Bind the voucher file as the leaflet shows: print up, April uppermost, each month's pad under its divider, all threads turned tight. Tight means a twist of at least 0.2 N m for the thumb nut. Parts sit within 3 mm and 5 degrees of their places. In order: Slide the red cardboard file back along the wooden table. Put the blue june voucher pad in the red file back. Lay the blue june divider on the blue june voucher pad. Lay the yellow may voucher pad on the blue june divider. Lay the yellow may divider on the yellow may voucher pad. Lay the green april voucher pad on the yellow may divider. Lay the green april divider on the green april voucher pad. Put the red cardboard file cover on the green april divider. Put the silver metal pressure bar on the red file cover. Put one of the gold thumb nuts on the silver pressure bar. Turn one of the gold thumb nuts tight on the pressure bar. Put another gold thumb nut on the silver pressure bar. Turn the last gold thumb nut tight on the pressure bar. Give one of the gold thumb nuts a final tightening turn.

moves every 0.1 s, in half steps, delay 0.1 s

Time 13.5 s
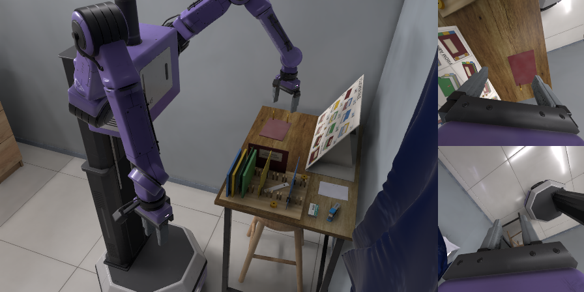C538 R464698411500600500423500564040e445563431 L574700587499600500437500577094e522583582

L522578638501452498500
L522576629501454498500
L519568614501460498500
L517560593501468498500
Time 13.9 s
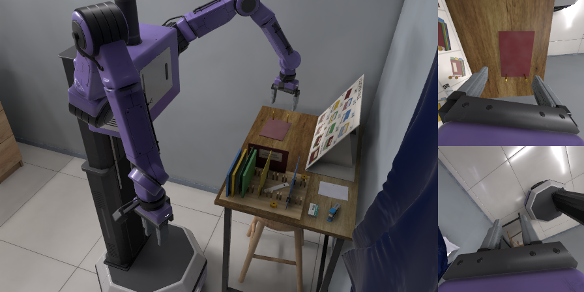C538 R464698411500600500423500564040e445563431 L578715611499600500416500555094e528596593

L512550563501478498500
L508542536
L504528514
L503516504500498500500
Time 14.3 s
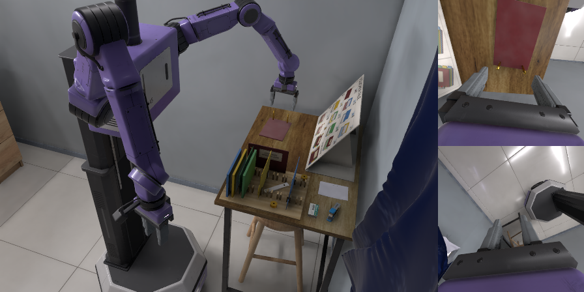C538 R465698411500600500423500564040e445563431 L580724624500600500409500542094e530607599

hold
hold
hold
hold
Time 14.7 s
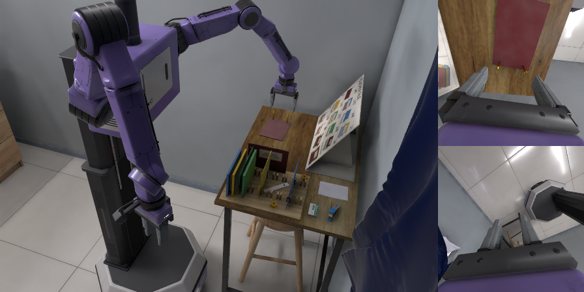C538 R464698411500600500423500564040e445563431 L581726624500600500409500541094e530609600

hold
L498518499
L496538498501500498500
L496560498
L496570498
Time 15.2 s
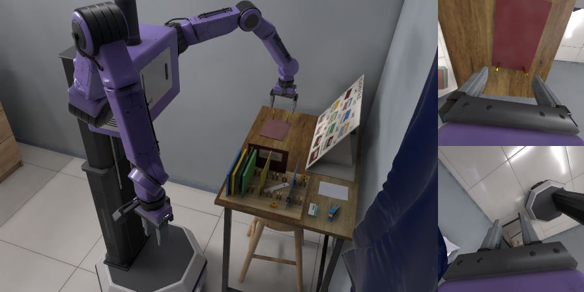C538 R464698411500600500423500564040e445563431 L580729624500600500409500541094e531610600

L497564501
L498552499
L500530500
hold
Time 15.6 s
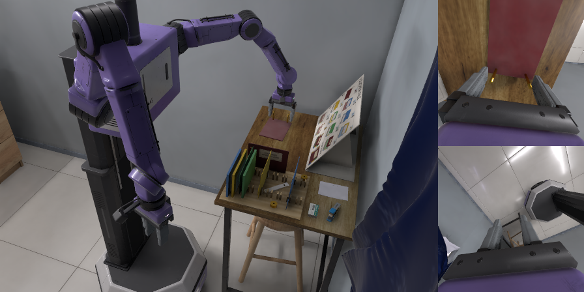C538 R465698411500600500423500564040e445563431 L580739624500600500409500541094e532619600

L500504500
hold
hold
L500500500500500500474
hold
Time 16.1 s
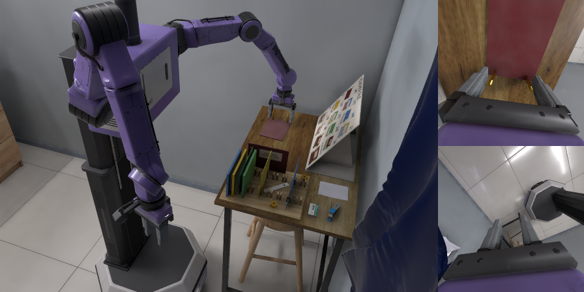C538 R464698411500600500423500564040e445563431 L580740624500600500409500541094e532621600

hold
hold
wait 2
L502496492500510500490
L506492485500522500500
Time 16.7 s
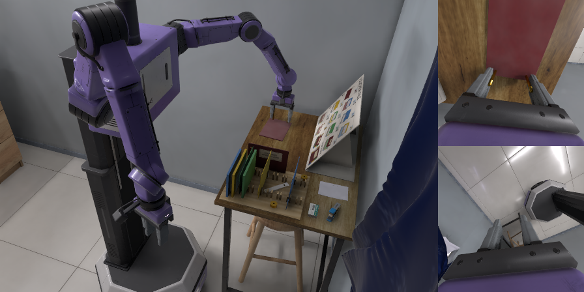C538 R464698411500600500423500564040e445563431 L580740624500600500409500541075e532621600

L511490472500542500500
L513492462500558500500
L516494452500570500500
L516498445497576501500
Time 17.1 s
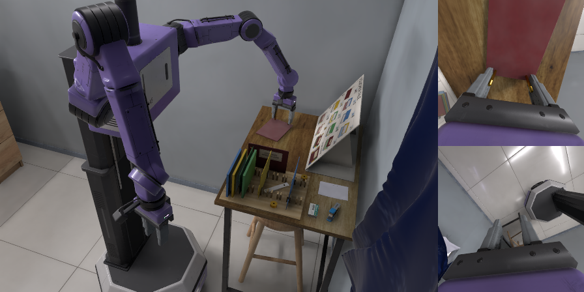C538 R464698411500600500423500564040e445563431 L582739620500600501421500561075e532620599

L512498439497580501500
L507500436497582501500
L502498433500582500500
L496498430500582500500
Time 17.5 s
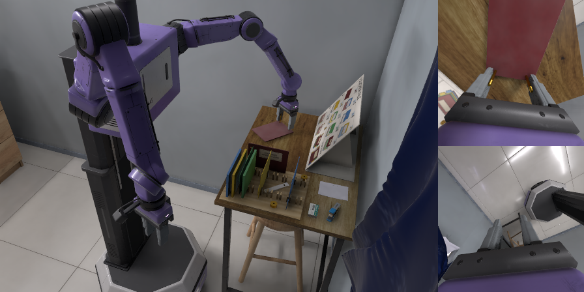C538 R465698411500600500423500564040e445563431 L584739610500600500455501589075e533619597

L491498427500582500500
L487498427500582500500
L482498427499582502500
L476500426499582502500
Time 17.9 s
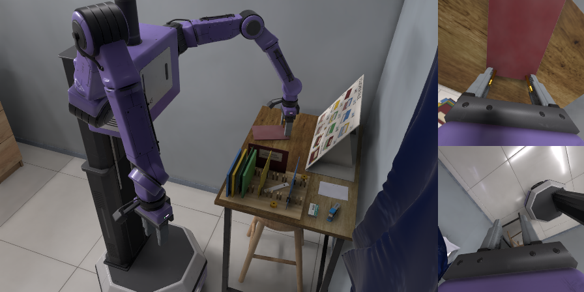C538 R465698411500600500423500564040e445563431 L582739598500600500500500600075e533616594

L469500429499582502500
L465498429498582499500
L459498433500582500500
L456498434500582500500
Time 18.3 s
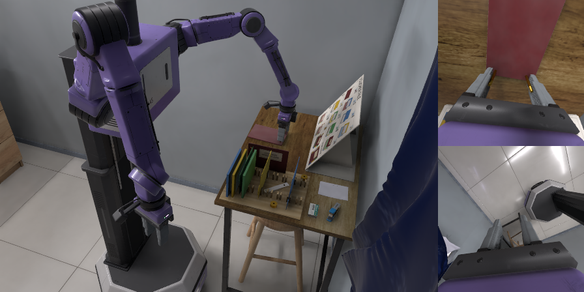C538 R465698411500600500423500564040e445563431 L578739589500600500540500592075e533613591

L450500437499582502500
L447500442499582502500
L442498447499582502500
L439498452500582500500e497478485
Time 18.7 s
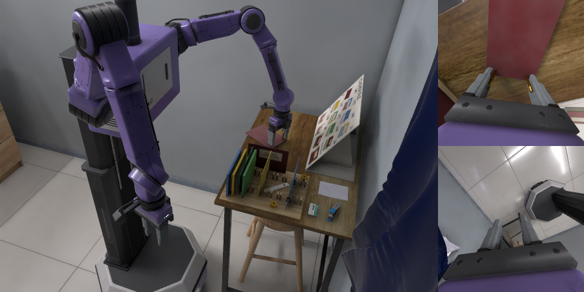C538 R465698411500600500423500564040e445563431 L570739577500600499580500560075e533610588

L438498456500582500500e497480485
L435498461500582500500
L432500466499582502500
L434500472499582502500
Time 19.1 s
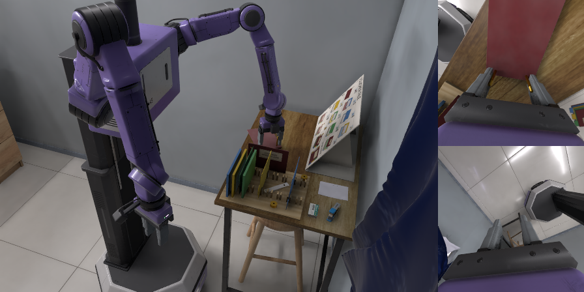C538 R464698411500600500423500564040e445563431 L560739570500600500598500517075e533606585

L434500479500582500500
L436500484500578500500
L443498488502570501500
L451498490502560501500
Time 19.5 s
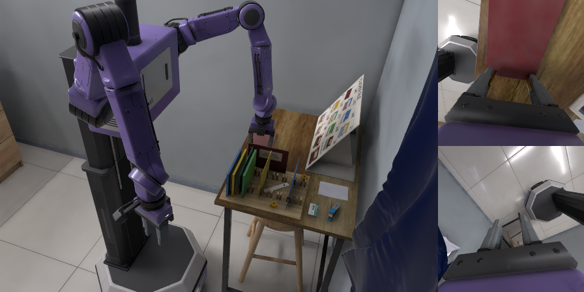C538 R465698411500600500423500564040e445563431 L549739567500600499596500472075e532604581

L464504495502544501500
L474508498500530500500
L487508500500516500500
L493504501500508500500
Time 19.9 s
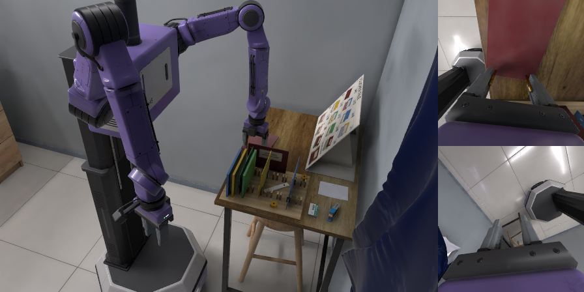C538 R464698411500600500423500564040e445563431 L544740566499600500587501451075e532602576

hold
hold
L500500500
hold
L500500500500500500519
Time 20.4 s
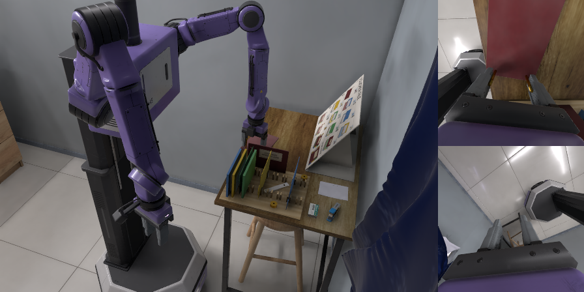C538 R464698411500600500423500564040e445563431 L543740566499600500585501448075e532603575

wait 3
L500500500
hold
L500490500
L500472500
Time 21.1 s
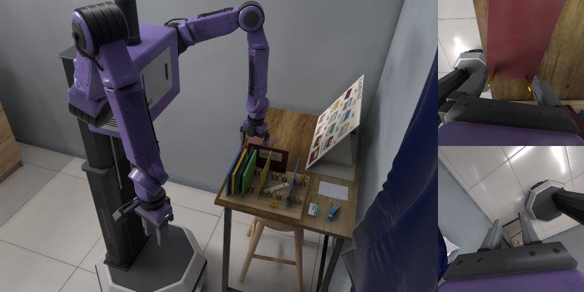C538 R464698411500600500423500564040e445563431 L543740566499600500585501448094e532603575

L500442500
L499414497500502500500
L493394487501514507500
L482386470500536518500
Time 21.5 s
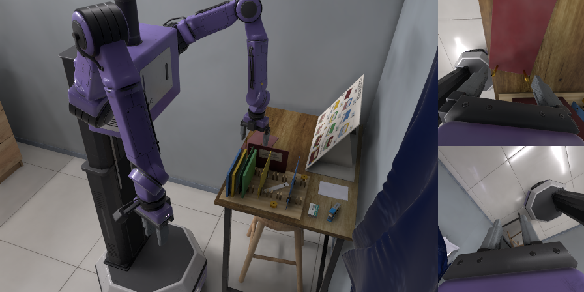C538 R465698411500600500423500564040e445563431 L543731566499600500585500447094e530596578

L472388454498556529500
L466398444498570538500
L464408440498576542500
R501500498 L463414437497580544500
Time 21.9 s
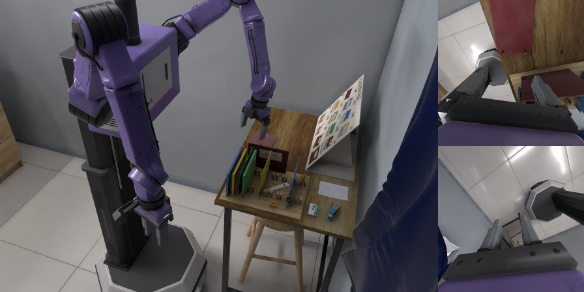C538 R464697411500600500423500564040e445563431 L539714559485599502565512425094e523588594

L464420436494580542500
L463428433488582539500
L464438431481582535500
L465446429477582531500
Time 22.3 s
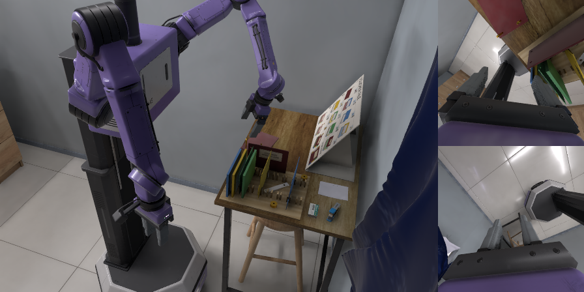C538 R465698411500600500423500564040e445563431 L534702550468594509529519406094e524590596

L466454428472582528500
L466458428470582527500
L466464428467582523500
L466474428466582518500
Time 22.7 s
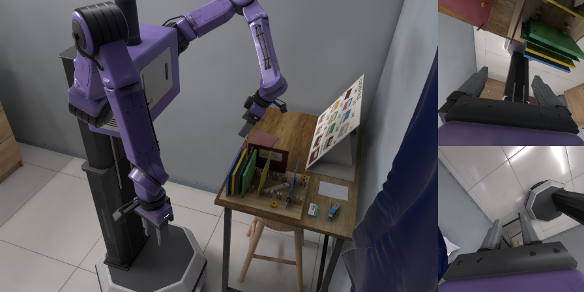C538 R465698411500600500423500564040e445563431 L528693537458590514475504403094e526593592

L469486427463580510500
L471498426461580504500
L473504427461580502500
L473508427460580499500e519538474
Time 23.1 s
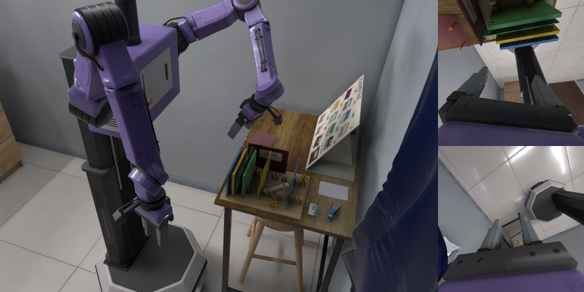C538 R465698411500600500423500564040e445563431 L524691527459590516440486421094e529597587

L473514427462580496500
L475524428465580488500
L477534429467580480500
L479544428468578474500
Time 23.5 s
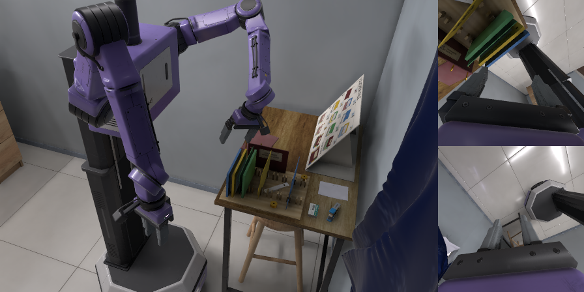C538 R465698411500600500423500564040e445563431 L519693515467593514412475460094e532602581

L480546431470576471500
L484546433473574470500
L484546440477568472500e504530454
L487546448479558475500
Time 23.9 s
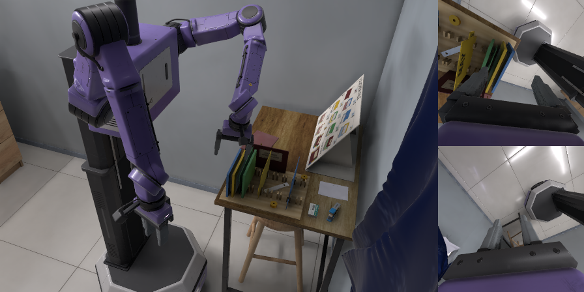C538 R464698411500600500423500564040e445563431 L516700504486599509401486505094e533606573

L489546460483542482500
L494546477488526489500
L497538489
hold
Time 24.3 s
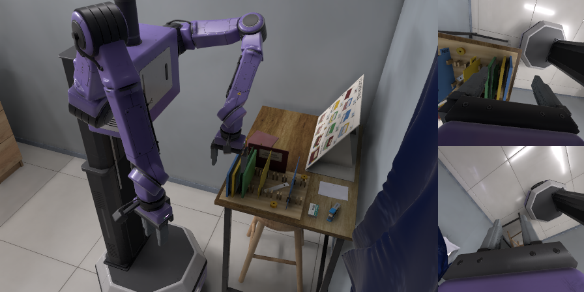C538 R464698411500600500423500564040e445563431 L514709496499600501406499534094e534612567

hold
hold
hold
hold
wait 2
